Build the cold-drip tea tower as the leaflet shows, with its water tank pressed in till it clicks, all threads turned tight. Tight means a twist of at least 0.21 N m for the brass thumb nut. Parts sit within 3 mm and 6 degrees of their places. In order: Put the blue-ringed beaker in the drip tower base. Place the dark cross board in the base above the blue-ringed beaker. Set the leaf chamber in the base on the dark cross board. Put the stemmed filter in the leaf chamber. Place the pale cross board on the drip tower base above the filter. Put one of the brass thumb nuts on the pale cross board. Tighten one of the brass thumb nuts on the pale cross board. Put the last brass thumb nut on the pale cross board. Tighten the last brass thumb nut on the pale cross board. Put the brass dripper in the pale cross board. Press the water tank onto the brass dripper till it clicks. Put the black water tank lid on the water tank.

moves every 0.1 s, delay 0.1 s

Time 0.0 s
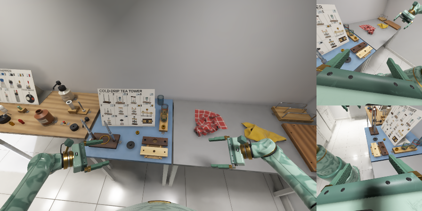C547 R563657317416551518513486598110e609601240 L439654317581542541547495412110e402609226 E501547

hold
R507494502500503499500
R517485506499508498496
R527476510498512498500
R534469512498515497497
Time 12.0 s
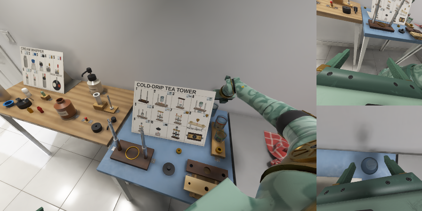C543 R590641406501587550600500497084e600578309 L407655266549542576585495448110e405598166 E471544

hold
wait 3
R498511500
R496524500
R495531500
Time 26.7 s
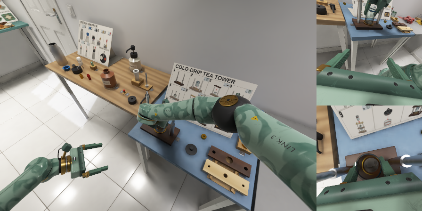C548 R505650354526586543585500447057e545565301 L440654310581542540546495411110e385596225 E502548

R500502499
R500502500
R500502500
R500502500
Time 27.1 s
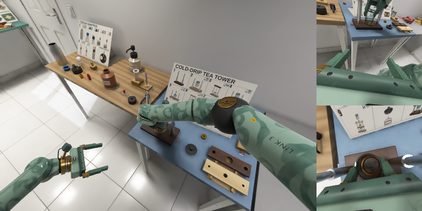C547 R505651354527586543585500447057e545566300 L440654310581542540546495411110e385596225 E502548

R500503499
R500499500
hold
hold
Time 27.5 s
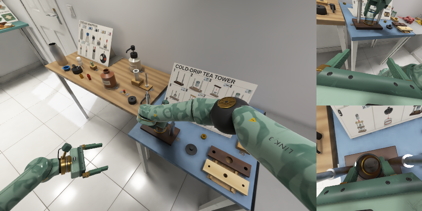C548 R505651354526586543585500447057e545566300 L440654310581542540546495411110e385596225 E502548

hold
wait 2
R500500499500500500515
hold
hold
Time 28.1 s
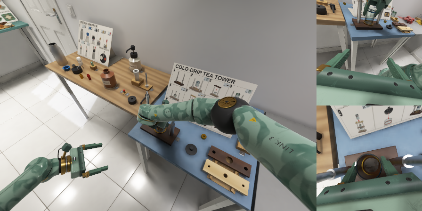C548 R505651354526586543585500447066e545566300 L440654310581542540546495411110e385596225 E502548

hold
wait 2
R495495490
R489490480
R489486473500498500500
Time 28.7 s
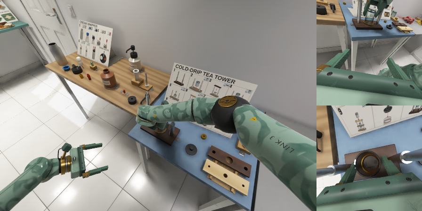C548 R504650351526586543585501447072e545566300 L439654310581542540546495411110e385596225 E502548

R494483470500496500497
R508479471500491500500
R522476472499485500500
R531474472499482499500
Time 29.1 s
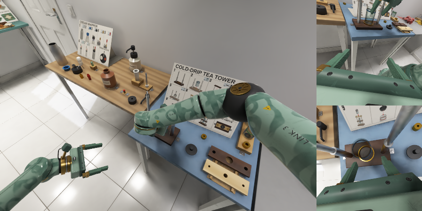C548 R502644341523586545588501453069e550558303 L440654310581542540546495411110e386596225 E502548

R534474472499481499500
R535476475499481500500
R535479478499481500497
R536483481498481499497
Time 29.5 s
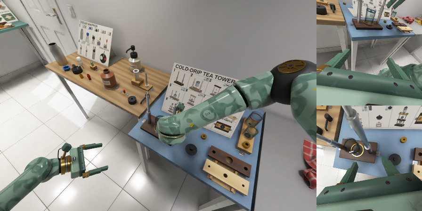C548 R517632328508587550598501482069e571546305 L440654310581542540546495411110e386596225 E502548

R536487484498481499500e547478487
R535492488499481500500
R535495491499480500500
R535499494498481499500e551496473
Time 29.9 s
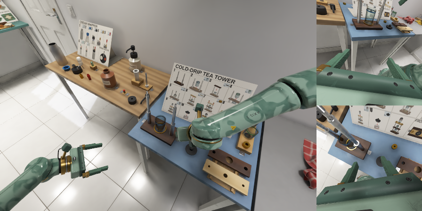C548 R532627322494587548599501511066e591537300 L440654310581542540546495411110e386596225 E502548

R535502495498481499500e552504467
R536505497499481500500e551510461
R537507498499481500500e547510458
R540510496500481500500e542513454
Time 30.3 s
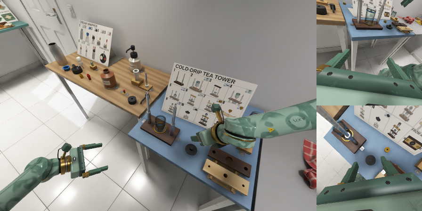C548 R547628320482588543592501538066e612537286 L439654310581542540546495411110e385596225 E502548

R543512492502481501500e539513449
R546514487503481502500e535512445
R547516483504482502500e529510445
R545516481504485503500e521507451
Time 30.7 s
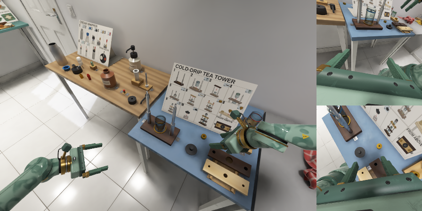C548 R565634316469587538578501562066e629542265 L439654310581542540546495411110e385596225 E502548

R541515480504487504500e515503458
R535513482504489504500e510503466
R529511484504492504500e506504474
R525511485503493504500e504506477
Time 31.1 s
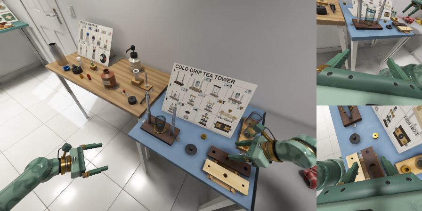C547 R582640308457583537566501575066e636545247 L439654310581542540546495411110e385596225 E502548

R523510485503494503500
R524511483503494504500
R525511482504493505500
R523510483504494505500
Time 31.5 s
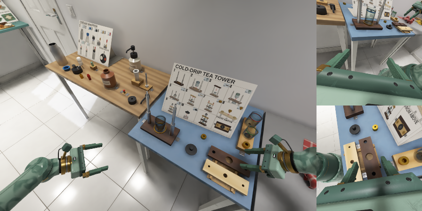C547 R592645301450578536559501581066e638547238 L440654310581542540546495411110e386596225 E502548

R519507487503495504500
R512505492502497502500
R505502497
hold
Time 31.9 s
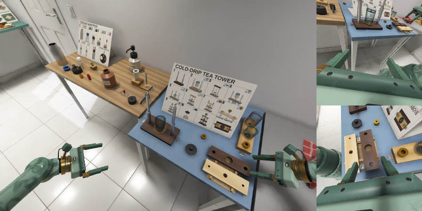C548 R599648296444575536554500584066e638548235 L439654310581542540546495411110e385596225 E502548

hold
hold
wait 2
R499510500
R498521500501500501500
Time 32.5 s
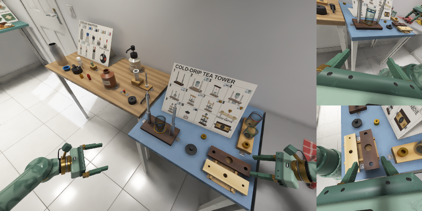C547 R599648296444575536554500584066e638548235 L439654310581542540546495411110e385596225 E502548

R498524500
R499521501
R499518500
R499517499
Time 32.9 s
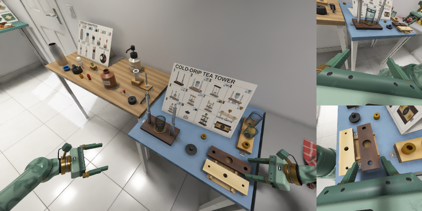C548 R598658297443574537554500584066e636554240 L439654310581542540546495411110e385596225 E502548

R500515500
R500513500
R500507500
R500502499
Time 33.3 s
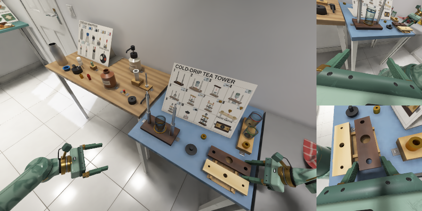C548 R598664297443574537554500584066e635559243 L439654310581542540546495411110e385596225 E502548

hold
hold
R500500500500500500460
R500500500500500500460
R500500500500500500460
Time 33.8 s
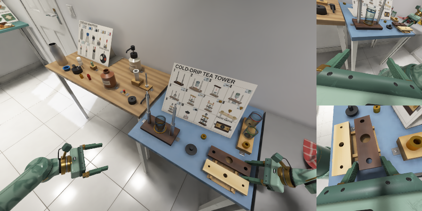C548 R598664297443574537554500584066e635559243 L439654310581542540546495411110e385596225 E502548

R500500500500500500490
R500500500500500500490
R500499500500500500490
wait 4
R498488500
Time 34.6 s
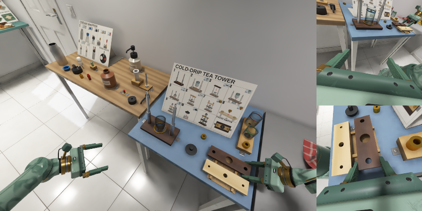C548 R599664297444574537554500584057e635559243 L439654310581542540546495411110e385596225 E502548

R495475500
R486466501500499500500
R476462503500497500500
R468460505500496500500
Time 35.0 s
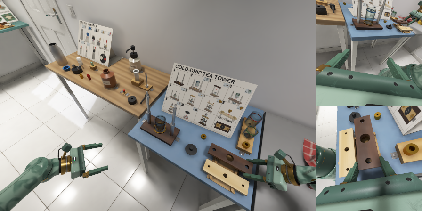C547 R596655297444574536554500584057e636553240 L439654310581542540546495411110e385596225 E502548

R464460506500496501500
R462461506500496501500
R461462506500496501500
R459463507500496501500
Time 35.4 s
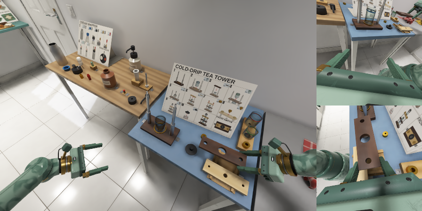C548 R581639299442574533549500587057e638547236 L439654310581542540546495411110e385596225 E502548

R458465508500496501500e499499508
R456468509500496501500
R455471510500496501500
R455472514501497500500
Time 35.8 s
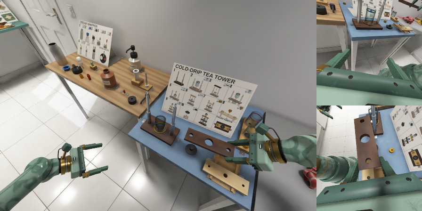C547 R564624303440574529544500590057e637546240 L439654310581542540546495411110e385596225 E502548

R455474516500498500500
R456474518500500501500
R457473521500502501500
R459472523501504501500
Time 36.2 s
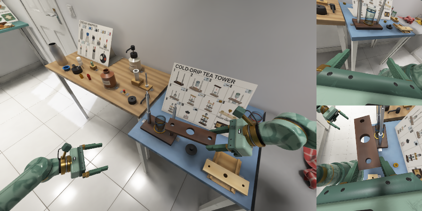C548 R547615309439574527541500591057e633545256 L439654310581542540546495411110e385596225 E502548

R461472524501506501500e478493540
R466474524500507501500e479493535
R471477522500507500500e478494531
R478482517501506501500
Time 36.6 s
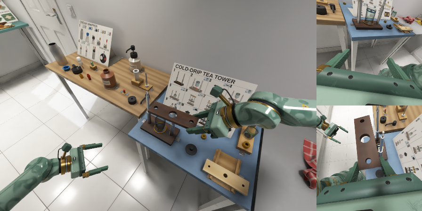C548 R529602320441574532548500588057e625543273 L440654310581542540546495411110e385596225 E502548

R485487512501505501500
R493493505
hold
hold
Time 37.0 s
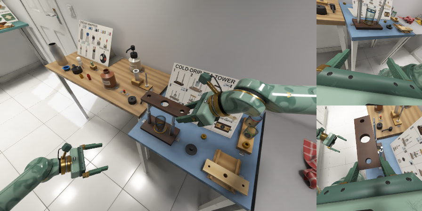C548 R522597326443574537554500584057e619542280 L440654310581542540546495411110e385596225 E502548

hold
hold
hold
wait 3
R497500513
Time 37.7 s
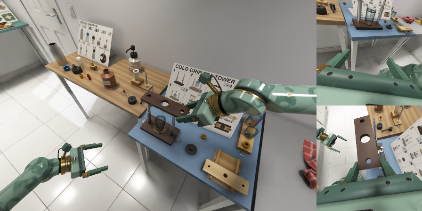C548 R522597325443574537554500584057e619542280 L439654310581542540546495411110e385596225 E502548

R494501526
R493502534
R494503535
R496507526501499500500
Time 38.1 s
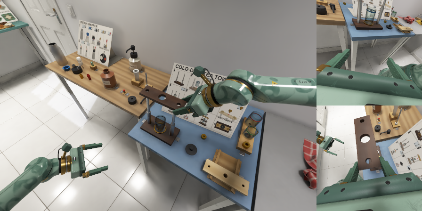C548 R520598336443574536554500584057e615542284 L440654310581542540546495411110e385596225 E502548

R497511515
R499514506e495505504
R500515502
R500514500
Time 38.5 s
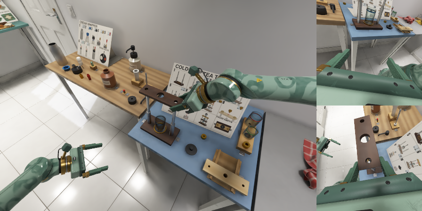C548 R519603342443574536553499585057e611544288 L439654310581542540546495411110e385596225 E502548

R500512499
R500507499
hold
hold
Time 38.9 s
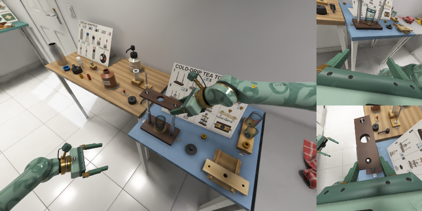C548 R518607342443574536553499585057e610547288 L439654310581542540546495411110e385596225 E502548

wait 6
R501500500
R501502500
R501503499
R500504499
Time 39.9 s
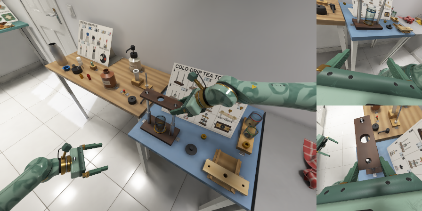C548 R519608342443574536553499585057e610547288 L439654310581542540546495411110e385596225 E502548

R500505500
R500506500
R500505500
R500505499
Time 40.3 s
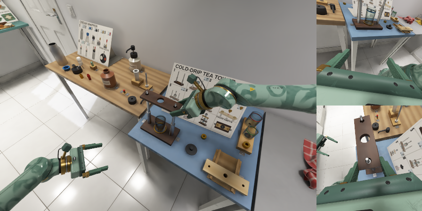C548 R519610342443574536553499585057e610548288 L440654310581542540546495411110e385596225 E502548

R501504499
R501503500
R500502500
hold
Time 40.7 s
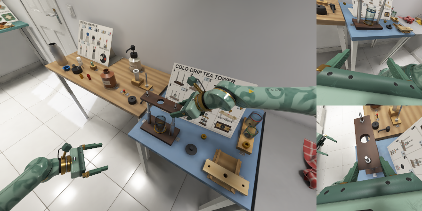C547 R519612342443574536553499585057e610549288 L439654310581542540546495411110e385596225 E502548

hold
hold
R500509500
R500518500
R500524500
